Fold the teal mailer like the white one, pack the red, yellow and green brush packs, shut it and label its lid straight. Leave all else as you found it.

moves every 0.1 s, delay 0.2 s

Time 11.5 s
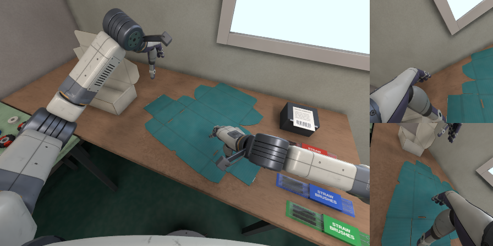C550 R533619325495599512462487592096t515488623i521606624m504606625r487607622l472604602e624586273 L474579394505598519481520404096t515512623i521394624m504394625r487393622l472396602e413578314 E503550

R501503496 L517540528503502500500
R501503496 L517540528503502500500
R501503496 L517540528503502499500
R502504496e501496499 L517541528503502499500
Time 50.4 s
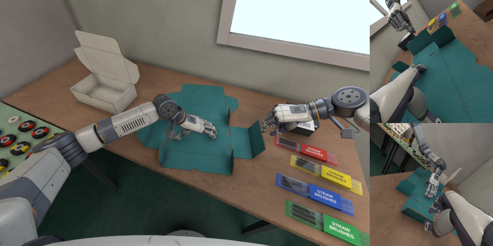C550 R577611340473596505406472518009t516528623i516561624m506543574r490540565l479539559e638564260 L511637348502600502400502494096t515537605i521370607m504369608r488369604l469375583e416593307 E503550

hold
hold
R498509502t500506500i500494500
R496516503t500506500 Lm499520510
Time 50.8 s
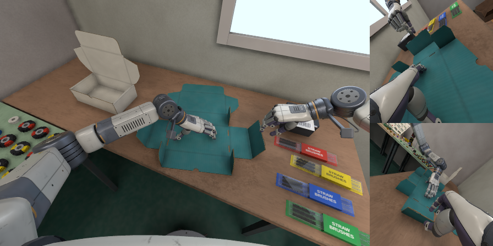C550 R577611340473596505406472518015t515526624i515568626m507543574r490540566l478539559e638564260 L511637348502600502400502494096t515537605i521370607m504370608r488369604l469375583e416593307 E503550

R494520503500500501500t500505500i501493500
R494519503t500504500i501493500
R495520502t500504500i501493500 Lt500494505
R496518503t500504500i501493500 Lm500520509
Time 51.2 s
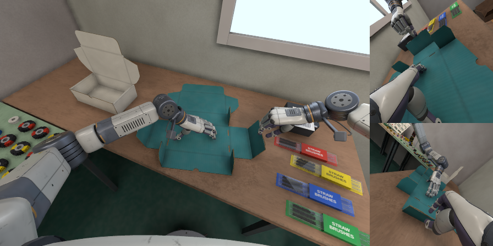C550 R575616340472596505406472518007t515531624i515562626m507543574r490540566l478539559e637566261 L511637348502600502400502494096t515537605i521370607m504370608r488369604l469375583e416593307 E503550

R497512502t500504500i501493499
R499505502t500504500
Rt500505500
Rt500503499i500496499
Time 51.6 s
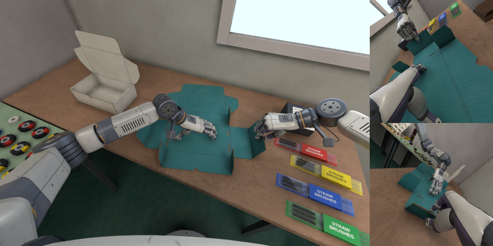C550 R573623340472596505406472518000t515536624i517554626m506543574r490540566l478539559e636569262 L511637348502600502400502494096t515537605i521370607m504370608r488369604l469375583e416593307 E503550

Rt501510496i502489496m500500498r500500498l501500498
Rt501516493i503482492m500500497r500500497
Rt502517493i503482492m500500497r500500497l501500497
R499500502499500499500t502518493i502482492m500500497r500500497
R495494502498500493500m500500497r500500497l501500498
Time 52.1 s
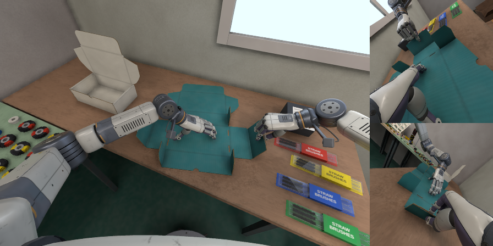C550 R573623340472596506406472518000t515538624i519551625m506543572r490540564l479539558e636569262 L511637348502600502400502494096t515537605i521370607m504370608r488369604l469375583e416593307 E503550

R489488503497500487500m500500497r500500497l500500498
R486484504497500484500m500500497r500500497l500500498
R484483504497500483500e495487521
R480481505497500484500m500500497r500501497l500501498
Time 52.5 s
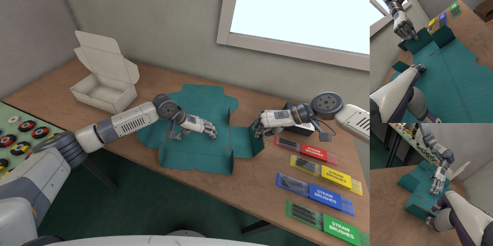C550 R571619341484599503403484519000t515538624i517551625m507543568r490540560l479539555e636567265 L511637348502600502400502494096t515537605i521370607m504370608r488369604l469375583e416593307 E503550

R476480505497500486500
R473482506498500492500
R472485506499500497500m500501498r500501499l500501499 Lm499520508
R470489506
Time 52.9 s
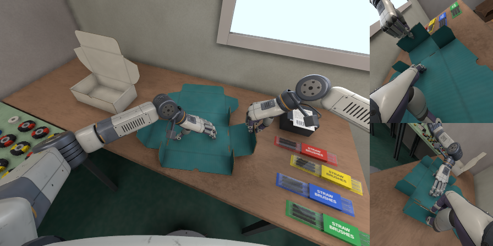C550 R562611342506600499402506519000t515538624i517551625m507543565r490541557l479540552e633563274 L511637348502600502400502494096t515537605i521370607m504370608r488369604l469375583e416593307 E503550

R473493505
R493500503m500501499r499501499l500501499
R516508500
R528514498
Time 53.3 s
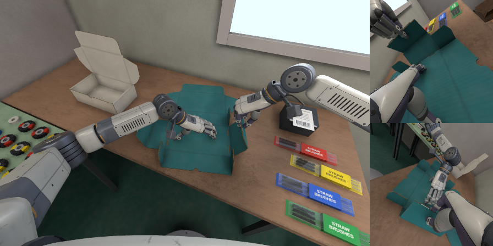C550 R552606343508600499402508519000t515537624i517550625m507544563r490542557l478541552e628563283 L511637348502600502400502494096t515537605i521370607m504370608r488369604l469375583e416593307 E503550

R528516498
R518511500 Lm500518509
hold
hold
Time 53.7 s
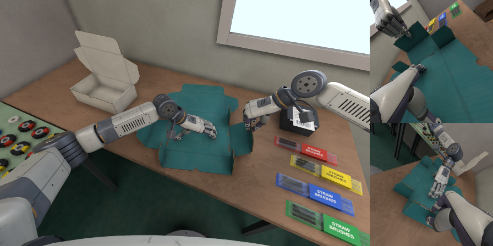C550 R562611342507600499402507519000t515538624i517551625m507545562r490542556l478542551e631563277 L511637348502600502400502494096t515537605i521370607m504370608r488369604l469375583e416593307 E503550

hold
R501502502t502513496i502487495r500501500
Rt501504499i501495499r500501500
Rt500499500i500501500r500499500 Lm499518508
Rt500497500i500503500r500499500
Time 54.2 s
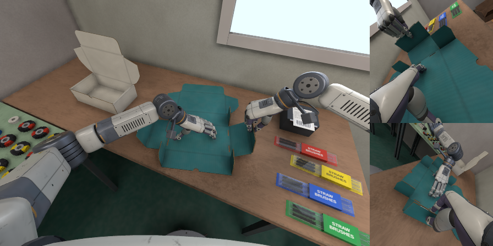C550 R563611342507600499402507519000t515538624i517551625m507545562r490542556l478542551e632563276 L511637348502600502400502494096t515537605i521370607m504370608r488369604l469375583e416593307 E503550

Rt500496500i499505500
Rt500486500i498521500m500500502r500499504l501498504
Ri498515500m500499507l500499503
Rt500492500m500499505r500499507l501498505
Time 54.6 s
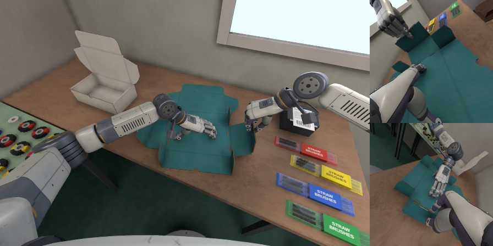C550 R563611342507600499402507519000t515535624i517554625m507545562r490542556l478542551e632563276 L511637348502600502400502494096t515537605i521370607m504370608r488369604l469375583e416593307 E503550

Rt500499500m500499507l500500503
Rt500502500m500501504r500500504l500500503
Ri500499500m500501503r500500502l500500502
Rm500500502r500500502
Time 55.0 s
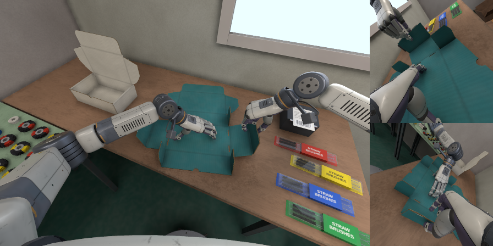C550 R563611342507600499402507519018t515523624i515569625m507544569r490540563l478540556e632563276 L511637348502600502400502494096t515537605i521370607m504370608r488369604l469375583e416593307 E503550

R500500502l501500501
R499489502m499500502l501500501 Lt500494505
R498478501m499500502 Lm500517508
R492478494501500501500l500499501
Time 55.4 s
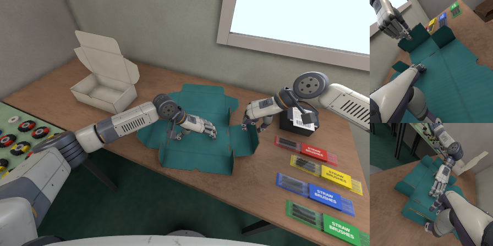C550 R563611342507600499402507519016t515525624i515568625m507544572r490540566l478540558e632563276 L511637348502600502400502494096t515537605i521370607m504370608r488369604l469375583e416593307 E503550

R486487484501501501500e505492493
R480497475502501502500
R477504469503501502500
R475510466504501502500
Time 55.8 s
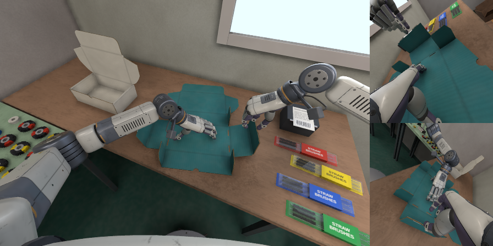C550 R559603338506600500402506519016t515525624i515568626m506544574r490540566l478539559e633560275 L511637348502600502400502494096t515537606i521370607m504370608r488369604l469375583e416593307 E503550

R475514467504502503500
R476519468503501503500 Lm499517508
R478520472502501502500
R486514483
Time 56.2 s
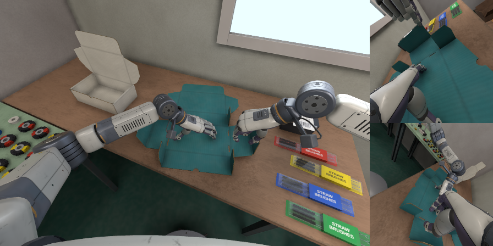C550 R549606324503600506402502522016t515525624i515568626m506544574r490540566l478539559e636561269 L511637348502600502400502494096t515537606i521370607m504370608r488369604l469375583e416593307 E503550

R495505495501500501500
hold
R501501503 Lm499516508
R501503503499500500500t500505500i500494500
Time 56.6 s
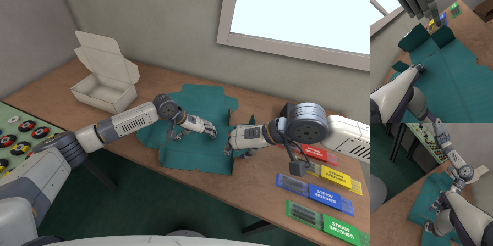C550 R543611315501600509403499522016t515525624i515568626m506544574r490540566l478539559e636563267 L511637348502600502400502494096t515537606i521370607m504370608r488369604l469375583e416593307 E503550

R501509502
R501515501t500504500i500494500
R501519501t500504500i500494500
R500519502t500504500i501494500
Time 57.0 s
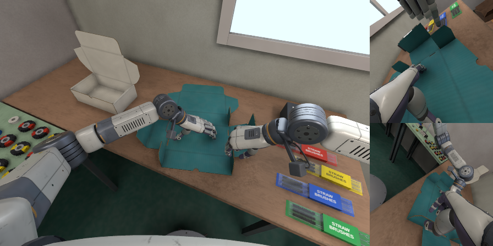C550 R543612315501600509403499522010t515529624i515564626m506544574r490540566l478539559e636563267 L511637348502600502400502494096t515537606i521370607m504370608r488369604l469375583e416593307 E503550

R500518502t500504500i501494500
R500517501t500504500i501494500
R501511501t500504500i501494500 Lm500516508
R501505502t500504500i500495499
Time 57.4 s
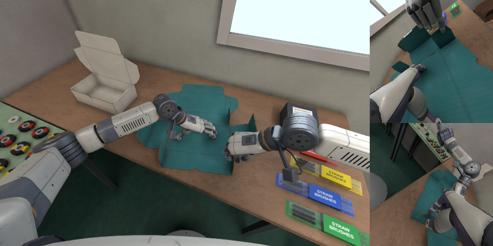C550 R543620315501600509403499522002t515533624i516557626m506544574r490540566l478539559e636566266 L511637348502600502400502494096t515537606i521370607m504370608r488369604l469375583e416593307 E503550

Rt500504500i500497499
R500501502t500502499i500496499
Rt501509497i502490497m501500498r500500498l501501499
Rt501515494i503482493m501500497r500500497l501500497
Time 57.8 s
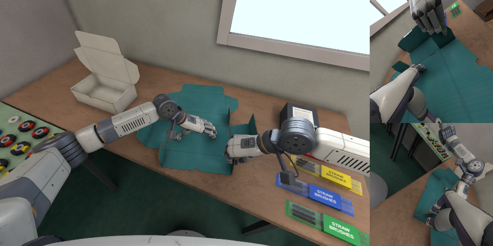C550 R543622315501600509403499522000t515537625i516552626m506544574r490540566l478539559e636567266 L511637348502600502400502494096t515537606i521370607m504370608r488369604l469375583e416593307 E503550

Rt502518493i504481492m500500497r500500497l501500497
R501500503499500500500t502519493m500500497r500500497l501500497
R505496511494500501500i503481492m500500497r500500497e498495508
R508491521489500501500m500500497r500500497l500500498
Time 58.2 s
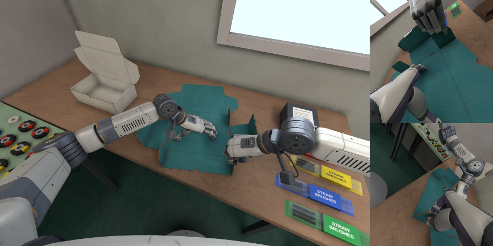C550 R543622315501600509403499522000t515538624i518550625m506544572r490540563l479539557e636567266 L511637348502600502400502494096t515537606i521370607m504370608r488369604l469375583e416593307 E503550

R507490529487500501500i503482492m500500497r500500497l500500498 Lm499516508
R505493534486500502500
R504499535486500502500i503484493m500500497r500501497l500501498
R503504536486501502500
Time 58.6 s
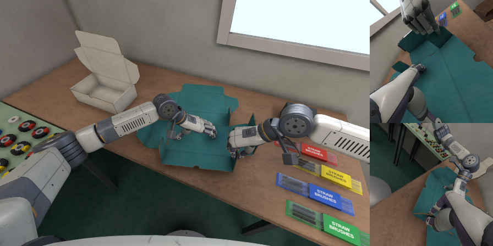C549 R545619321500600496402501522000t516537625i517549625m506544568r490540560l479539554e634565272 L511637348502600502400502494096t515537606i521370607m504370608r488369604l469375583e416593308 E503550

R503510535486501501500m500500497
R503516533486500501500m500501498r500501499l500501499 Lm500516508
R503521529486500502500 Lt501494505
R503523525487500502500
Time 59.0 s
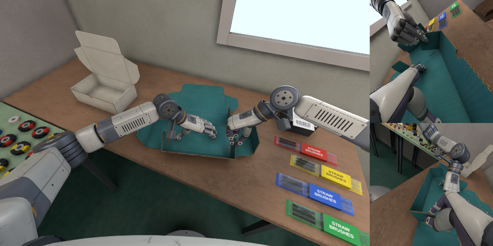C549 R546619333497597475403503523000t516537625i517549625m506544565r490541557l479540552e626569283 L511637348502600502400502494096t514537606i521370607m503370608r488369604l469375583e416593308 E503550

R502517515492500501500m500500499r499501499l500501499 Lm500515508
hold
R502507504
Lm501516508
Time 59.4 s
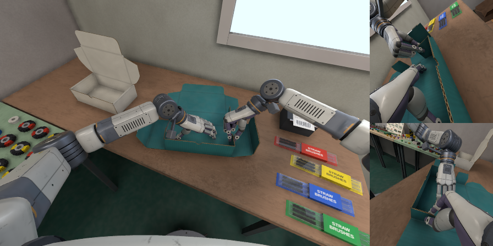C550 R546624341494591458402504521000t517536625i517548625m506545563r490542556l478541551e618573292 L511637348502600502400502494096t515537606i521370607m504370608r488369604l469375583e416593308 E503550

Rt499516494i502489495 Lt501494504
Rt500505499i501496499
Rt500499500i500501500 Lt501494504
Rt500497500i500503501
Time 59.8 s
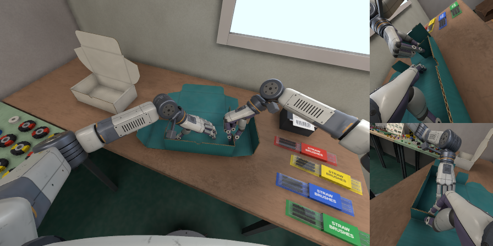C549 R546624341495591459402504522000t517536625i517549625m506545562r490542556l478542551e618573292 L511637348502600502400502494096t515536606i521370607m504369608r488369604l469375583e416593308 E503550

Rt499495500i499504501
Rt498485499i497520500m500499505r500500503l501498503 Lt501495504
Rt498489499i497520500m500499506r500499503l500499503 Lm500516507
Rt499496499i499513499m500499507r500498507l501498505
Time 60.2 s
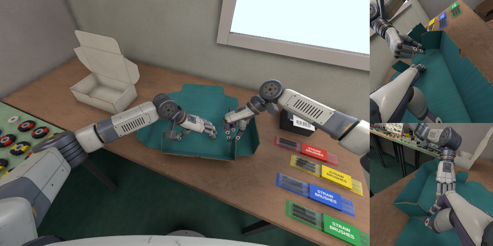C550 R546625341495591459403504522003t517531625i517553626m506545563r490542556l478542551e618574292 L511637348502600502400502494096t515536606i521370607m505369608r488369604l469375583e416593307 E503550

Rt499502500i500503499m500500503r500500504l500499503
Rm500500502r500500503 Lt500496504m499516508
Ri500499500m500500502r500500502l500500502
Rr500500502
